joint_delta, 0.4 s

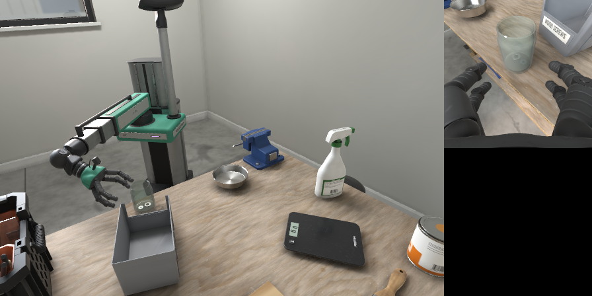R joints -2 79 83 59 -89 1, 691 230 64, 0 85 -52, 100 0 0, 97, tips 18 -57 147, 18 56 147, -18 56 147, -18 -56 147. Torso joints 482. Camera 1403 780 642, -87 -19 -46, -19 98 -5

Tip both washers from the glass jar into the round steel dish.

R478501501499519511501t500500500i500500500m500500500r500500500
